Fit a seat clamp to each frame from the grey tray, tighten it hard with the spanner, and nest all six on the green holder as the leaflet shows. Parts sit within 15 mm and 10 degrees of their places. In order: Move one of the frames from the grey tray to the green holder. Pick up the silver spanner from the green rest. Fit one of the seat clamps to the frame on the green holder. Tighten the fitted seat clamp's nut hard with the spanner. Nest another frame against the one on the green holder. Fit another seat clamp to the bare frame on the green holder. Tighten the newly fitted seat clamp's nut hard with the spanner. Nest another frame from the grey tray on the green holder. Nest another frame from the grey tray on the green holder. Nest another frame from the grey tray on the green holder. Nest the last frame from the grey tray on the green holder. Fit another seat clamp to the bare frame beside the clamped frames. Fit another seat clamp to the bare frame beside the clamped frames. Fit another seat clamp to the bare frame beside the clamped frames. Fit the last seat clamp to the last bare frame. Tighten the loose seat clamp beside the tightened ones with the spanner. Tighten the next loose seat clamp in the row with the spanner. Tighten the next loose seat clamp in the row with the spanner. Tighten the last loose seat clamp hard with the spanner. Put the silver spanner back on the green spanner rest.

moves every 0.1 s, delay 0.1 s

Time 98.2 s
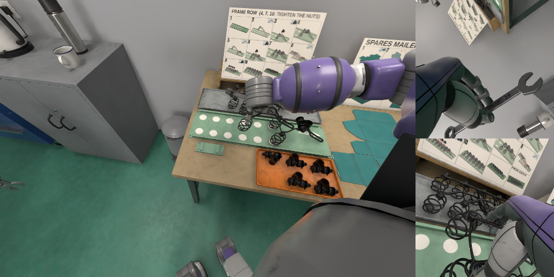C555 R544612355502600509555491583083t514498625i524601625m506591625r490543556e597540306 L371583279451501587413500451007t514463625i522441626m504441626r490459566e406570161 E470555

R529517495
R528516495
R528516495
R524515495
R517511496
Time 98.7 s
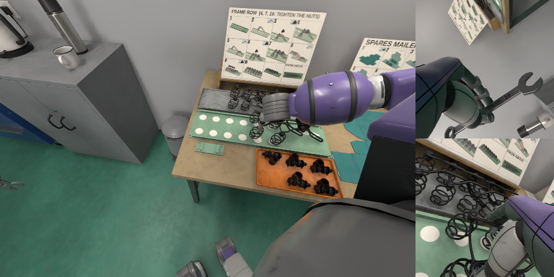C555 R558621352502600510555491583083t514498625i524601625m506591625r490543556e603538299 L371583279451500587413500451007t514463625i522441626m504441626r490459566e406570161 E470555

R510507498
R504502499
hold
hold
R500499500
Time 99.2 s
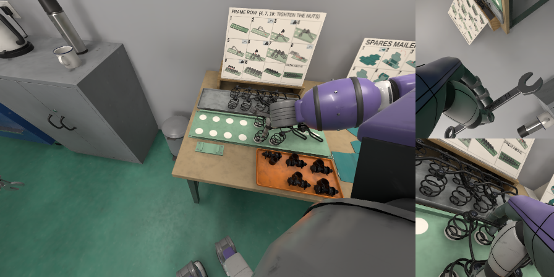C555 R563625351502600510555491583083t514498625i524601625m506591625r490543556e605537297 L371583279451500587413500451007t514463625i522441626m504441626r490459566e406570161 E470555

R500500500t502530500i498481503m500490500
Rt500503500i500498500m500499500
Rt500499500i500501500m500501500
Rt500499500i500502500m500501500
Rt500500501i500502500m500502500
Rt500499501i500502500m500502500
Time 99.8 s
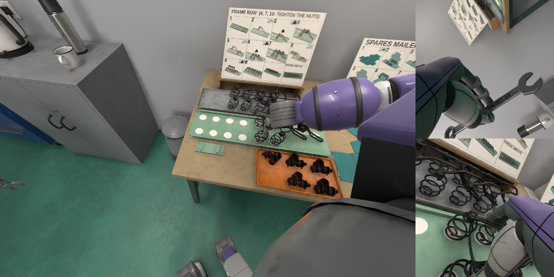C555 R563625351502600510555491583089t514494624i524604625m506593626r490543556e605537298 L371583279451500587413500451007t514463625i522441626m504441626r490459566e406570161 E470555

Rt501494499i500503499m500511500r500499503
Rt501494498i500502499m500515499r500499505
Rt501494498i500501500m500511499r500499505
Rt500498499m500503499r500499505
Rt500501500i500499500r500499505
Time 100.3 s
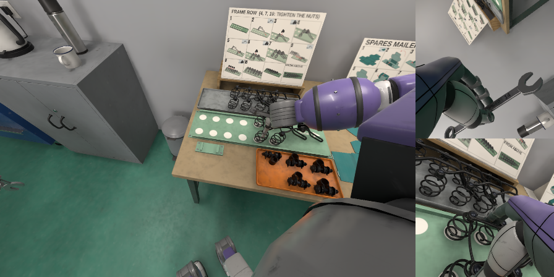C555 R563625351502599510555491583096t515488623i524606624m506607625r490542560e605537298 L371583279451500587413500451007t514463625i522441626m504441626r490459566e406570161 E470555

Ri500498501m500498500r500498504
Rr500499503
hold
hold
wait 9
R500498500
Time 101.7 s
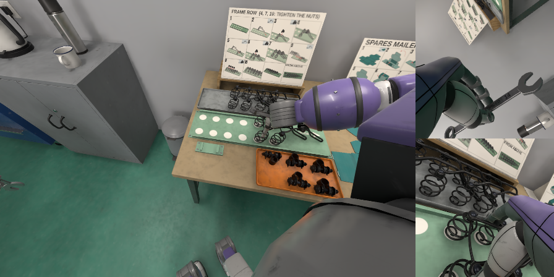C555 R563625351502599510555491583096t515489623i524605625m506605625r490540566e605537298 L371583279451500587413500451007t514463625i522441626m504441626r490459566e406570161 E470555

R500494500
R499486499
R499476498
R500469497
R501467498
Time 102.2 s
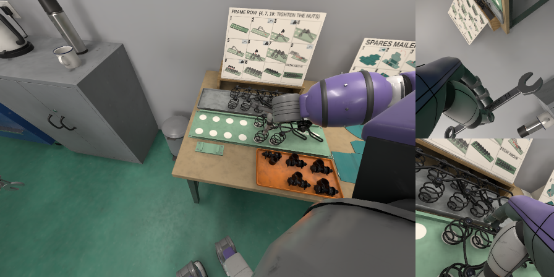C555 R563617351502599510555491583096t515489623i524605625m506605625r490540566e606535296 L371583279451500587413500451007t514463625i522441626m504441626r490459566e406570161 E470555

R500471499
R499480499
R500489499
R500495500
hold
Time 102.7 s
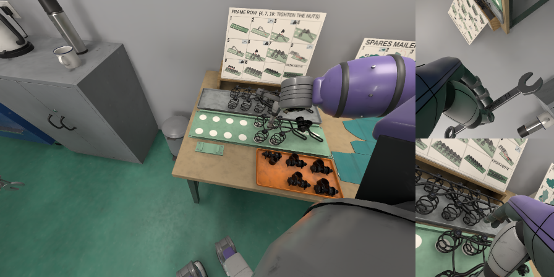C555 R563606350502599510555491583096t515489623i524605625m506605625r490540566e610531291 L371583279451500587413500451007t514463625i522441626m504441626r490459566e406570161 E470555

hold
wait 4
R501500497500497500500t500510502i500495501m500494501
R503500493500492500500t500516501i500489500m500489500
R507500486499485500500t500516501i500488500m500488500e513492475
R510500479499479499500t500512500i500490500m500489500
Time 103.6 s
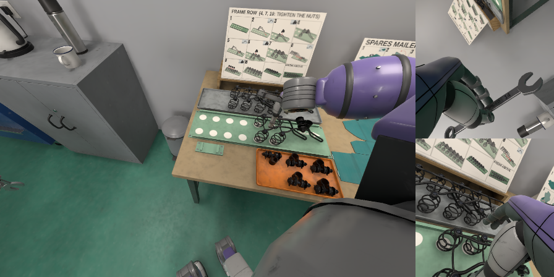C555 R563606348501600510551491586087t515497624i524599626m506600626r490540566e611530289 L371583279451500587413500451007t514463625i522441626m504441626r490459566e406570161 E470555

R511501475499475499500t500511500i500489500m500488500
R512502471498472499500t500509500i500487500m500488500
R512502471498470499500t500507500i500489500m500488500
R512502470499469499500t500504500m500489500
R513503470498468499500t500503500i500495500m500495500
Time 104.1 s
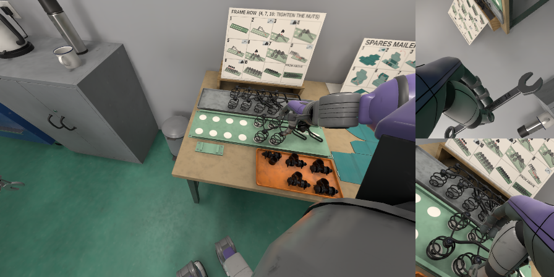C555 R568607337500600508513492599054t515513624i524581625m506583625r490540566e618520269 L371583279451500587413500451007t514463625i522441626m504441626r490459566e406570161 E470555

R513504470498469500500t500503500i500496500m500496500
R513505470498469499500t500503500
R513506470498469499500t500503500i500498500m500497500
R513508470498469499500t501513498i499493499m500493498r500500498
R513510470498469499500t500502500i500498500m500499500r500499500
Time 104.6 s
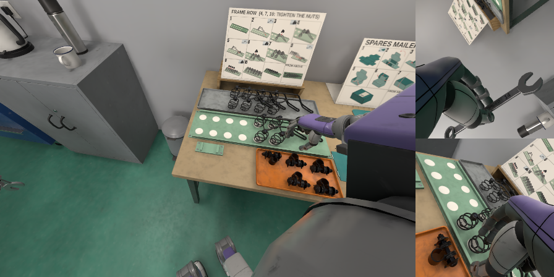C555 R575609320499600504452496588040t515519624i524574625m506574625r490540566e617507256 L371583279451500587413500451007t514463625i522441626m504441626r490459566e406570161 E470555

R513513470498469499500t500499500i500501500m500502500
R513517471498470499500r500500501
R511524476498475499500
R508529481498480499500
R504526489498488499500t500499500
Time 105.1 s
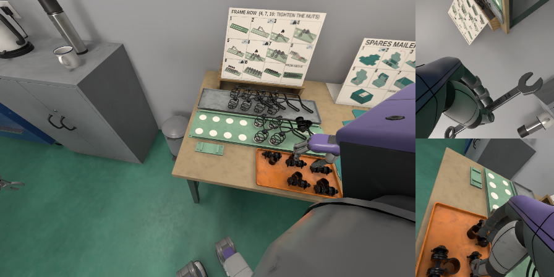C555 R582617305499600501414499552038t515521624i524573625m506573625r490540566e617507257 L371583279451500587413500451007t514463625i522441626m504441626r490459566e406570161 E470555

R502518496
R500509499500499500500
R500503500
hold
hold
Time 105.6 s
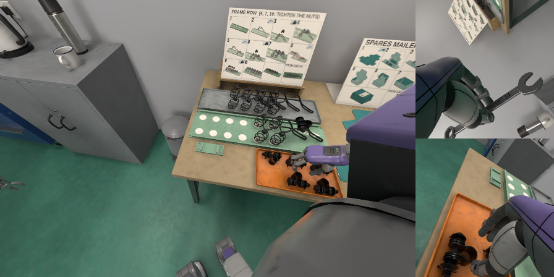C555 R583625301500600500409499541039t515520624i524574625m506574625r490540566e618513261 L371583279451500587413500451007t514463625i522441626m504441626r490459566e406570161 E470555

hold
R496504500
R493509499499499500500
R490517499499498499500
R490522499500498499500
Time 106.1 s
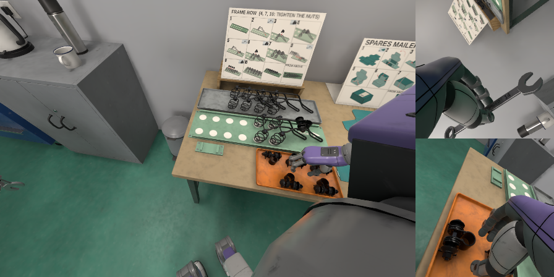C555 R581627301500600500409500541039t515520624i524574625m506574625r490540566e618515262 L371583279451500587413500451007t514463625i522441626m504441626r490459566e406570161 E470555

R492520499
R497514499500499500500
R502514498i501505502
Ri501508503
Ri502510504
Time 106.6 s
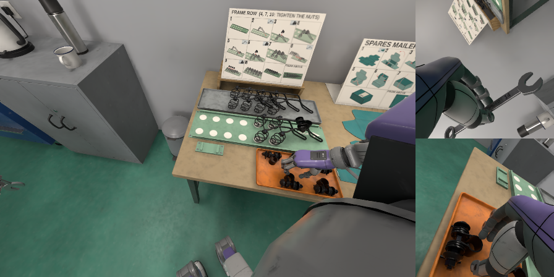C555 R577633302498600500408498539036t515520624i522567622m506574625r490540566e619521266 L371584279451500587413500451007t514463625i522441626m504441626r490459566e406570161 E470555

Ri502512504
R504511497i503513504
R503506497i503514504
R502502497i503515504
R497507495500499496500i503514503
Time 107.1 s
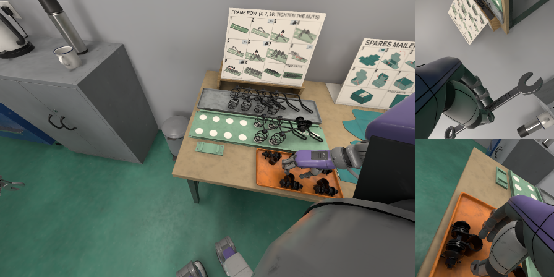C555 R578632301498600500408498539037t515520624i523570624m506574625r490540566e619520265 L371584279451501587413500451007t514463625i522441626m504441626r490459566e406570161 E470555

R493514493500498495500
R494515496i499496499
R498514498i498492499
R500509500i498492498
Ri499496499
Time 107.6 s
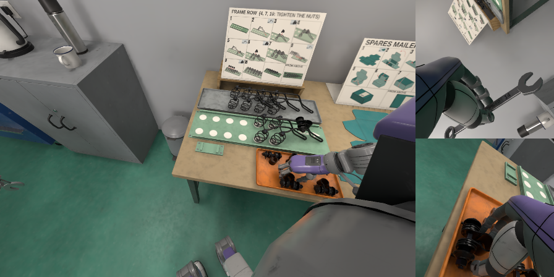C555 R576637299503600500407503538042t515520624i525580626m506574625r490540566e619524267 L371583279451500587413500451007t514463625i522441626m504441626r490459566e406570161 E470555

Ri500496499
Ri500495500
hold
R502499500500501500500i499495500
R500496501i499495500
R498494502500501501500
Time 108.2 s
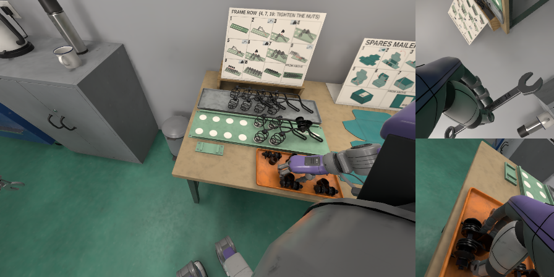C555 R576638299502600500408502538039t515519624i524573625m506574625r490540566e619524267 L371583279451500587413500451007t514463625i522441626m504441626r490459566e406570161 E470555

R497493502i500501500
R498495501500500501500i500502500
hold
hold
hold
Rt500505500i500496500m500496500
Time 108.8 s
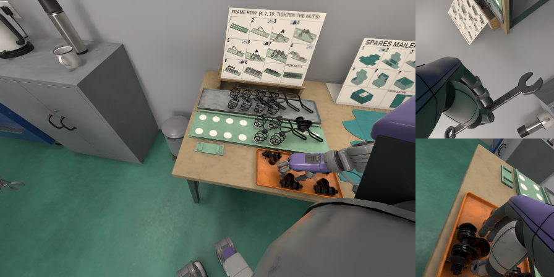C555 R575636300500600500408500538039t515520624i523573625m506574625r490540566e619522267 L371583279451500587413500451007t514463625i522441626m504441626r490459566e406570161 E470555

hold
Ri500496500m500496500
Rt500504500i500496500m500496500
Ri500496500m500496500
Rt500504500i500496500m500496500
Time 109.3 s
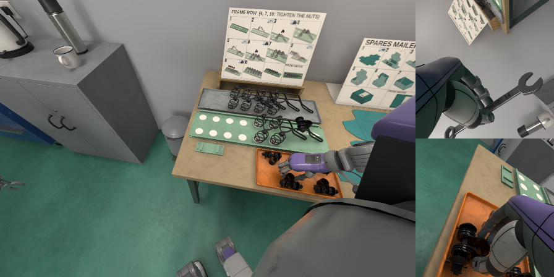C555 R575636300500600500408500538028t515525624i523568625m506568625r490540566e619522267 L371583279451500587413500451007t514463625i522441626m504441626r490459566e406570161 E470555

Rt500499500i500498500m500496500
Ri500501500m500496500
Rm500496500
Rm500496500
Rt500505499i500497499m500499499
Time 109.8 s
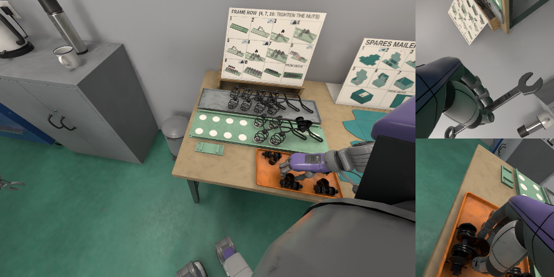C555 R575636300500600500408500538026t515524624i523568625m506563625r490540566e619522267 L371583279451500587413500451007t514463625i522441626m504441626r490459566e406570161 E470555

Rt501512498i500494499m500497498r500500497
Rt501513497i500494499m500496498
Rt501512497i499494499m500495498r500500497
R500497500t501514497i499492498m500494498r500500497
R500491500t501516496i498491498m500493497
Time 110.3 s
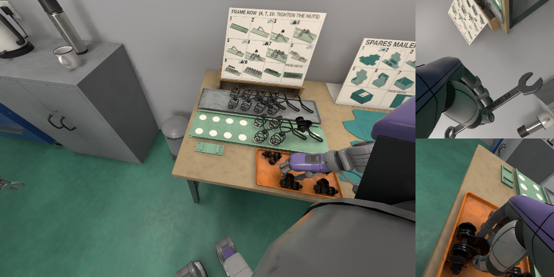C555 R575636300500600500408500538022t515527624i524566625m506562625r490540563e619522267 L371583279451500587413500451007t514463625i522441626m504441626r490459566e406570161 E470555

R500480501500501500500i499491497r500500497
R500467502500502500500t502518495i498489497m500491497r500501497
R502457507500506500500t502519495e494463486
R503452514500512500500t502522493i498488496m499490496r500501497e491460483
R504454522500519500500t502524492i498487496m499489495e490464485
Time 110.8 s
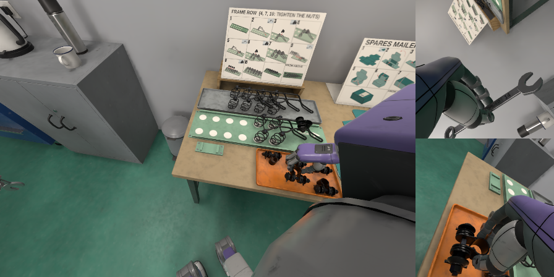C555 R575620302500600500410500544021t515527624i524565625m506561625r490541558e617511263 L371583279450500587413500450007t514463625i522441626m504441626r490459566e406570161 E470555

R505462530500525500500t502525492i498486496m499488495r500501498
R506472535500530501500
R506481537500532501500r500501499
R507489537500532500500
R507495537500532500500
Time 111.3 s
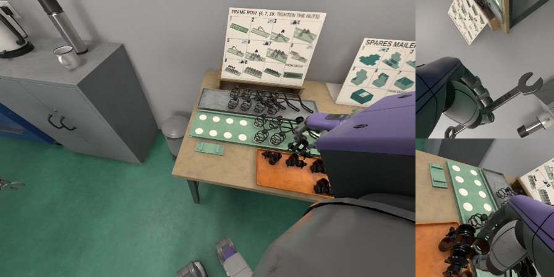C555 R578604319500600499442501581020t515527624i523565626m505561625r490543556e613497260 L371583279451500587413500451007t514463625i522441626m504441626r490459566e406570161 E470555

R507499537501533500500
R506501536501532500500
R506502537501532500500
R507503537500532499500e499516528
R507506536500531499500e499521529
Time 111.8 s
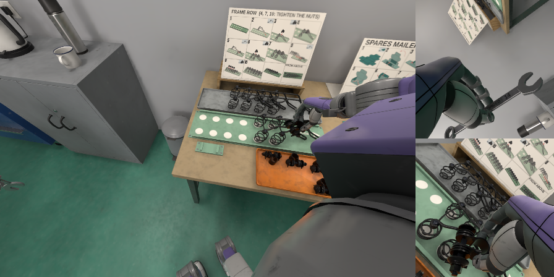C555 R581604336499600500491500600020t515527624i523565626m505561625r490543556e613501269 L371583279450500587413500450007t514463625i522441626m504441626r490459566e406570161 E470555

R506509534500529499500t502525491i498486495m501490495e499527528
R504512525501522500500
R502513514501512500500
R501510507500505499500
R500505502500502499500
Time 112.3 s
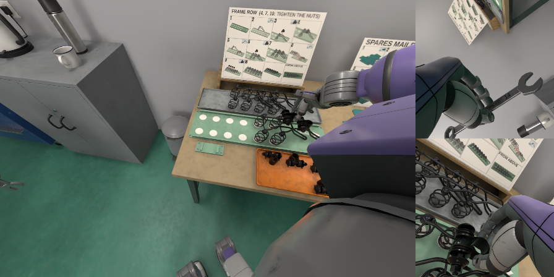C555 R584609350499600500534500594020t515528624i524565625m507561625r490543556e612512281 L371583279450500587413500450007t514463625i522441626m504441626r490459566e406569161 E470555

hold
R500500500
hold
R501503500501500502500
R502507499502501504500
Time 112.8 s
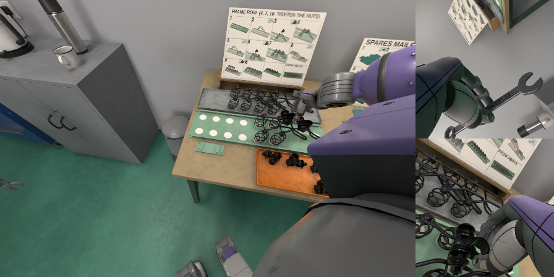C555 R584610351500600500535500594020t515528624i524565625m507561625r490543556e612514282 L371583279451500587413500451007t514463625i522441626m504441626r490459566e406570161 E470555

R503511499503501505500
R502513499502501504500
R501512499501501502500
R500509499
R500506499
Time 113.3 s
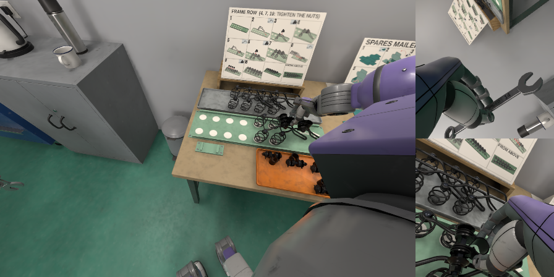C555 R584616351494600503537499593020t515528624i524565625m507561625r490543556e612516283 L371583279451500587413500451007t514463625i522441626m504441626r490459566e406570161 E470555

R500502500
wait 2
R500502500t501513497i499493498m499495498
Rt500501500i500500501m500500501
Rt500499500i500501500m500501500
Rt500499500i500502500m501502500
Rt500498499i500502499m500502499
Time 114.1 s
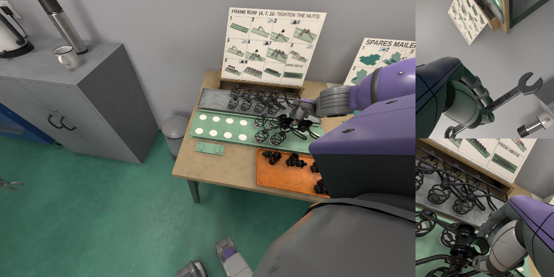C555 R585616351494600503537499593024t515526624i524567626m507562625r490543556e612517283 L371583279451500587413500451007t514463625i522441626m504441626r490459566e406570161 E470555

Rt500498500i500503500m500503500
Rt500495500i500505500m500508500r500499504
Rt500497500i500503500r500498506
Rt500499500r500498508
hold
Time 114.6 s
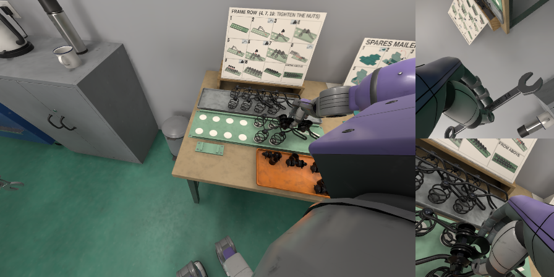C555 R584617351494600503537499593034t515522624i524571625m507570625r490541560e612517283 L371583279451500587413500451007t514463625i522441626m504441626r490459566e406570161 E470555

R500497500r500500504
R500493500r500500502
R499486500500498500500
R496478501498496500500r500500501
R491479502496493499500
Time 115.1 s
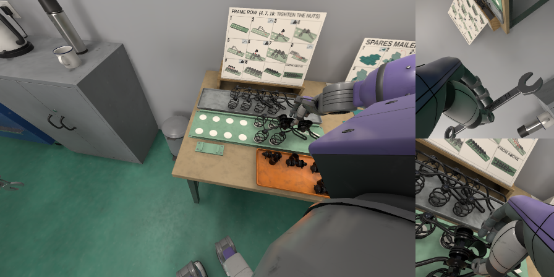C555 R584612351494600503535499594034t515522624i524571625m507571625r490540565e613515282 L371583279451500587413500451007t514463625i522441626m504441626r490459566e406570161 E470555

R484488504493488498500
R482496505493486498500
R487500504495490498500
R493500502497494499500
hold
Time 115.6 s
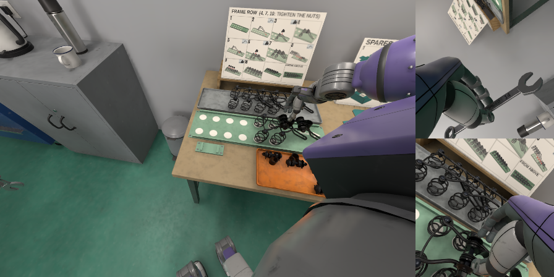C555 R577608352498600492518508598034t515522624i524571625m507571625r490540566e611512283 L371583279450501587413500450007t514463625i522441626m504441626r490459566e406570161 E470555

hold
hold
R500503501t500502500i500497500m499498500
R499508501500501499500t501505500
R499511500t502518496i499491498m499492498r500500498
R500512500t500502500i500498500m500499500r500499500
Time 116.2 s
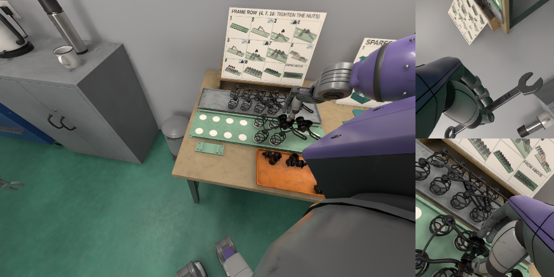C555 R577609352498600492517509598030t515524624i524569625m506570625r490540566e611514285 L371583279451500587413500451007t514463625i522441626m504441626r490459566e406570161 E470555

R500512500t501512497i499493499m500494499r500500498
R500512500t499492502i500504501m500503502r500500501
R500513499t499493502
R500515499t499491502i500506501m501505502
R500515499t499491502m501507503
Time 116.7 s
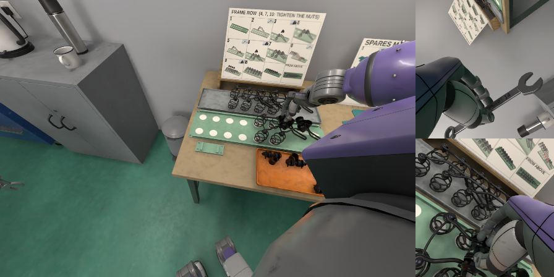C555 R577613353499600492518508598018t515531623i523565625m506564623r490540565e611517287 L371583279451500587413500451007t514463625i522441626m504441626r490459566e406570161 E470555

Rt499490502i501506501
R500511499t499489502i501507501m501509503
R500507499t499487503m502510504
R500498499t499486503i501508502m502510504
R500489499t500496501i501509502m502511504
R499486499
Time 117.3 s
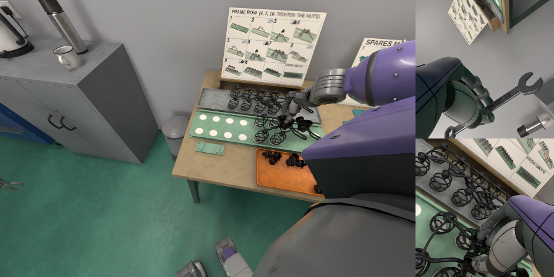C555 R577612352499600492518508598028t515525625i524567625m507567625r490540566e611516286 L371583279451501587413500451007t514463625i522441626m504441626r490459566e406570161 E470555

R500488500t500504499i499500500m499499499
R500494500t500505499i499496499m499495498
R500498500i499495499m499494498
hold
hold
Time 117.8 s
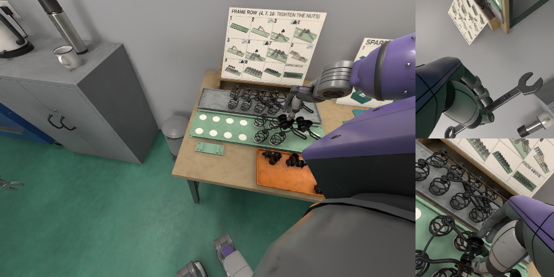C555 R577608352499600492518509598031t515524625i524570626m507570625r490540566e611513284 L371583279451500587413500451007t514463625i522441626m504441626r490459566e406569161 E470555

B500499499
B498496497
B496491492
B494485485
B491479479
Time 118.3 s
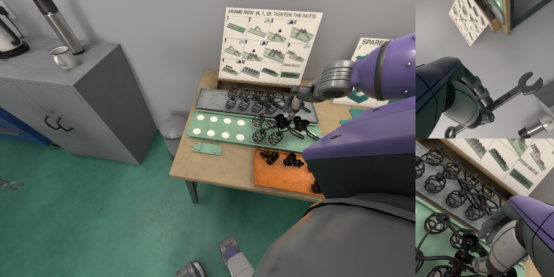C555 R577608352499600492518508598029t515525624i523569625m507569625r490540566e610513285 L371583279451500587413500451007t514463625i522441626m504441626r490459566e406569160 E470555

B489474473
B487469469
B485467467
B484465465
B484464464
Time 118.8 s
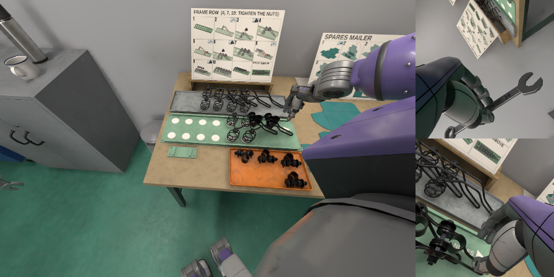C555 R577608352499600492518509598029t515525624i523569625m507569625r490540566e611513284 L371583279451500587413500451007t514463625i522441626m504441626r490459566e406570161 E470555

B485465465
B485466466
B486469469
B488473473
B491478478
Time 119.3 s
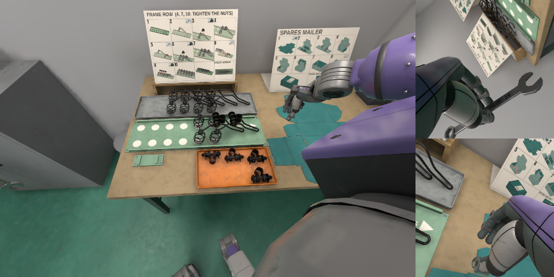C555 R577608352498600492518509598029t515525624i523569625m507569625r490540566e608513285 L371583279450500587413500450007t514463625i522441626m504441626r490459566e404570159 E470555

B493483483
B495489489
hold
hold
hold
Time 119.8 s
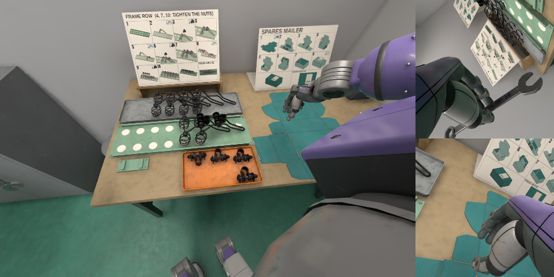C555 R577608352498600492518509598029t515525624i523569625m507569625r490540566e610513284 L371583279450500587413500450007t514463625i522441626m504441626r490459566e405570161 E470555

hold
hold
hold
hold
hold
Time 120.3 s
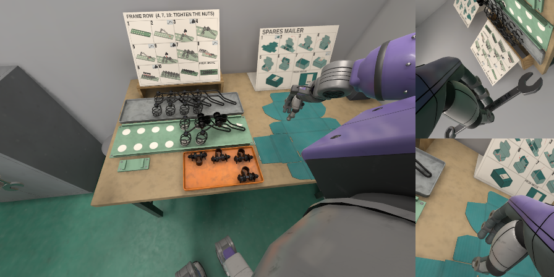C555 R577608352499600492518509598029t515525624i523569625m507569625r490540566e611513284 L371583279451500587413500451007t514463625i522441626m504441626r490459566e406570161 E470555

R498495501500499500500 L506500503
R494490503500498500500 L513500507501501499500
R483488509501495500500 L525501514501503498500
R472488515501492500500 L535502520501504498500
R461490521501489500500 L544502524502505498500
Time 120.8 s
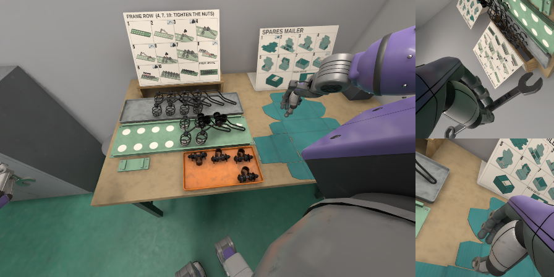C555 R572604355499600492513508599029t515525624i523569625m507569625r490540566e611513285 L378583283453500588412502453007t514463625i522441626m504441626r490459566e406571162 E470555

R456492524502487501500 L549502526503506497500
R454495524502486501500 L549502527502506497500
R454496524502486500500 L549502527502506497500
R454497524502486500500 L548502527502506497500
R453498525502485501500 L550502527502506497500
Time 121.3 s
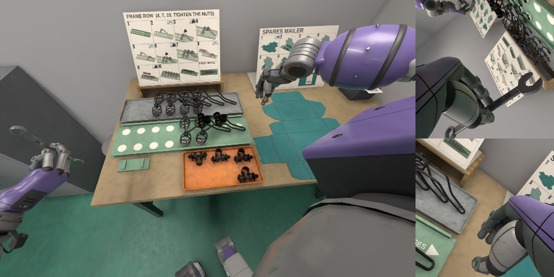C555 R552601366500600494492506599029t515525624i523569625m507569625r490540566e607530295 L401584296460499592408508461007t514463625i522441626m504441626r490459566e406578169 E470555

R453498525502485501500 L550502527502506497500
R454499524502486501500 L549502527502506497500
R454499524503487500500e466529524 L549503527502506497500
R455500523503487500500 L550503527502506497500
R460500521502488500500 L549503527502506497500
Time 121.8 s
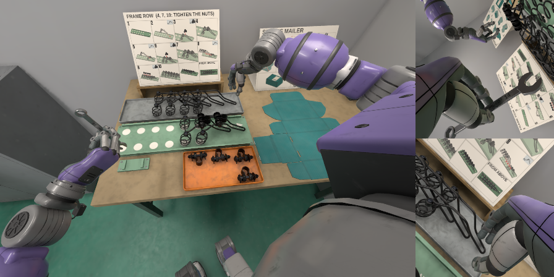C555 R525600380501600498464502593029t515525624i523569625m507569625r490540566e592551308 L430586312470497595405515471007t514463625i522441626m504441626r490459566e408587184 E470555

R465500518502489501500 L549502527502506497500
R474499514502492501500 L549503527502506497500
R484500509501495500500 L549503527501506497500
R492500504 L550503528501506497500
L547504526502505497500
